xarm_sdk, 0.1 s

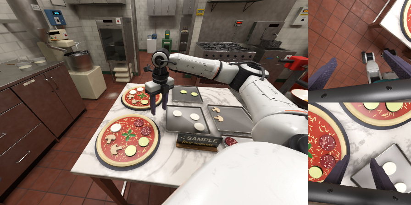R 459 -327 71, 0 0 -100, -4 -100 0, 59. L 369 213 211, 0 0 -100, 0 -100 0, 128. Base. Head -37 38. Camera 139 -52 446, 63 -48 -61, -61 -80 0
right.set_servo_cartesian([458.6, -326.9, 71.3, -179.8, -0.2, -2.3])
right.set_gripper_position(391)
left.set_servo_cartesian([368.6, 213.0, 211.0, 179.9, 0.1, 0.0])
left.set_gripper_position(850)
base.move(0.0, 0.0, 0.0)
head.move(-37.3, 37.8)

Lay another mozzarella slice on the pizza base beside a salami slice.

right.set_servo_cartesian([440.7, -378.6, 71.3, -180.1, 0.1, -2.3])
left.set_servo_cartesian([368.6, 213.0, 211.1, 180.0, 0.1, 0.0])
base.move(-0.1, 0.0, 0.0)
